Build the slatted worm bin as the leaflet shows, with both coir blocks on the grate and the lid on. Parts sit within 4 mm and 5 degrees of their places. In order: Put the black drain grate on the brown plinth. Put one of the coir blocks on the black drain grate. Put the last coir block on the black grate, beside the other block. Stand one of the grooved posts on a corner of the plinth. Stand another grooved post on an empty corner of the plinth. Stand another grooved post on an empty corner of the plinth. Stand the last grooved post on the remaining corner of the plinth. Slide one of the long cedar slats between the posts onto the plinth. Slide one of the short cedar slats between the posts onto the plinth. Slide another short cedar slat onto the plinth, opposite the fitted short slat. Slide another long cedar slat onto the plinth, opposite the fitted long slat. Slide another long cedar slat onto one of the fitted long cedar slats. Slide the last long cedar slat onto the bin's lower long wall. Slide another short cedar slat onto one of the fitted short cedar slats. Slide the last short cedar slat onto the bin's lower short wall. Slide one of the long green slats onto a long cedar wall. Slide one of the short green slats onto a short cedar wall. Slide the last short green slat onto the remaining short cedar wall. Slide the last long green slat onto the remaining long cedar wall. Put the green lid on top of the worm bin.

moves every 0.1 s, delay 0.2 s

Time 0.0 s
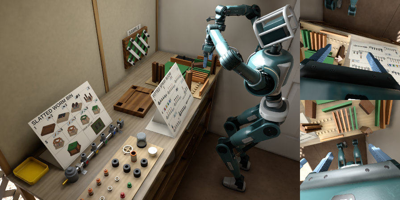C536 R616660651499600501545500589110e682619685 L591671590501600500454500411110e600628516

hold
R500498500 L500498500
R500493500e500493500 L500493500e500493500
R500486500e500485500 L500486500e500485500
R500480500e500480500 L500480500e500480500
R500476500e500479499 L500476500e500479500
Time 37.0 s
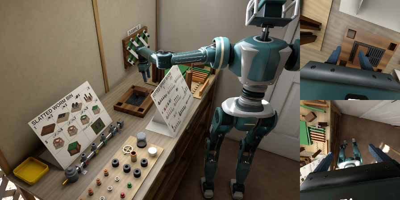C536 R681624644500600501600500495110e738583597 L495707603517598495467500405054e518640540

L535479532500495501500
L535483532500495501500
L533491531500495501500
L534497531501495501500
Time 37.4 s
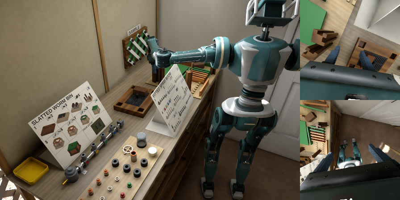C536 R681624643500600501600500495110e738583597 L510698617515599496475500403061e517641546

L535501532501495502500
L536504533501495502500
L537507535501494501500
L538510535501494501500
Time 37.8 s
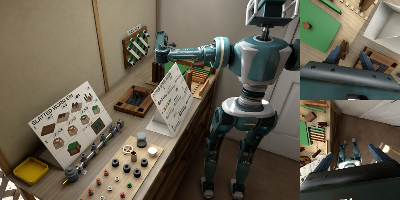C536 R681624644500600501600500495110e738583597 L525696631513599498482500402061e516640557

L537511534500495502500
L537511534500495502500
L537511533501494501500
L537510533501494501500e514500542
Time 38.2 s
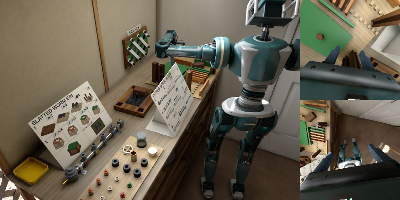C536 R681624644500600501600500495110e738583597 L542700646510599499491500400061e517640575

L536510534501495502500e517500542
L536510534501495502500e521501543
L537510534500494502500
L537510534500494502500
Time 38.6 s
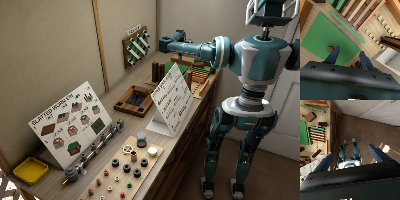C536 R681624644500600501600500495110e738582597 L558704661508600500499500400061e523641593

L538511533501495502500
L538511533501495501500
L537510534500494501500
L536510534500494502500
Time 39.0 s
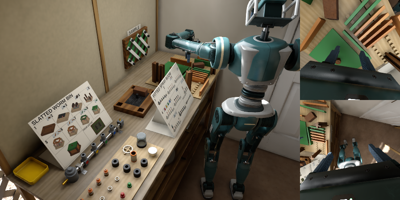C536 R681624644500600501600500495110e738583597 L574709676505600500508500400061e535642611

L537510534501495502500
L535511531501495502500
L531513528500495502500
L523513521
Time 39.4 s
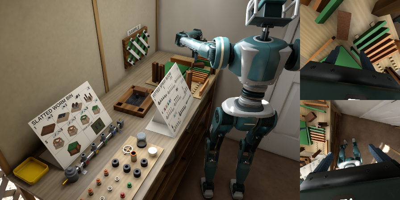C536 R681624644500600501600500495110e738583597 L590714691503600500517499401061e553646626

L512512512501499500500
L504511505501499500500
L501511502
L500510501
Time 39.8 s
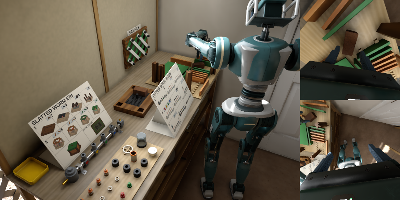C536 R681624644500600501600500495110e738583597 L601719700501600499522499402061e570649634

L500509500
L500507500
L500505500
hold
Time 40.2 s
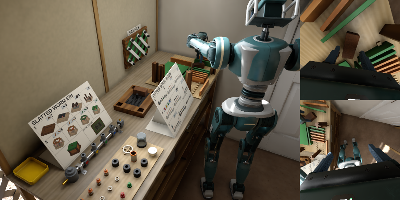C536 R681624644500600501600500495110e738583597 L601724701501600500522500402061e571652634

hold
hold
L499504500
L499508500
L499514500
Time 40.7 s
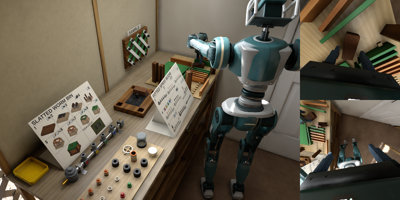C536 R681624644500600501600500495110e738583597 L601725701501600500522500402061e572653634

L500518500
L500518500
L500514500
L500510499
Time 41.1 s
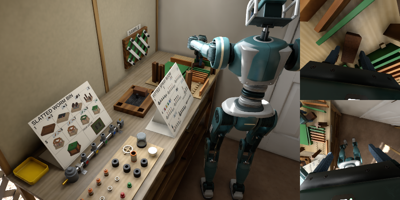C536 R681624644500600501600500495110e738583597 L601731701501600500522500402061e574656634

L500506500
hold
hold
L501500500500500500477
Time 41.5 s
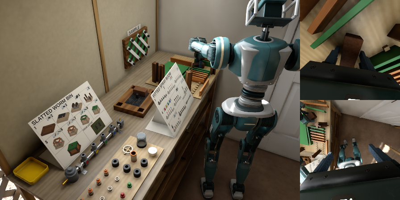C536 R681624644500600501600500495110e738583597 L601735701501600500522500402061e575658634

hold
L500500500
hold
hold
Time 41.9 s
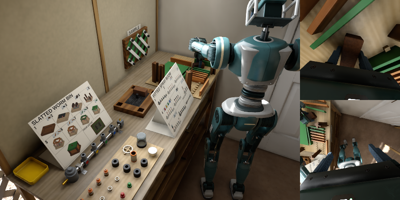C536 R681624644500600501600500495110e738583597 L601736701501600500522500402048e576658634

hold
L500500500500500500492
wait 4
L500490500
L500478500
L499468500
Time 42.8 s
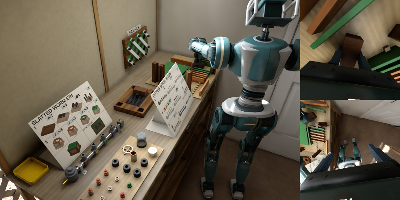C536 R681624644500600501600500495110e738583597 L601735701501600500522500402045e576658634

L498464498500499500500
L493468494500496500500
L487477487500492500500
L478484478499488500500
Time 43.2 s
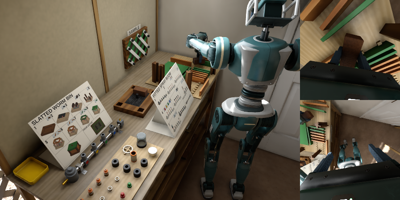C536 R681624644500600501600500495110e738583597 L600721700501600501523500403045e570652633

L471485471499484499500
L467486467500482499500e454486475
L467486467500482500500
L468487467499482500500
